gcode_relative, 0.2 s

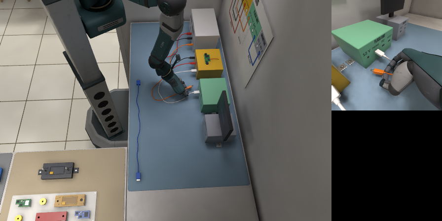R 297 -358 14, 58 -2 -81, -24 -96 -14, 0, tips 18 35 107, 19 55 109, 7 44 63. Base. Camera -171 -873 1076, 26 39 -88, 85 -53 1

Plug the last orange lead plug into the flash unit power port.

G91 G1 X-0.2 Y1.1 Z7.7 A6.8 B-0.9 C-5.6 S0.5
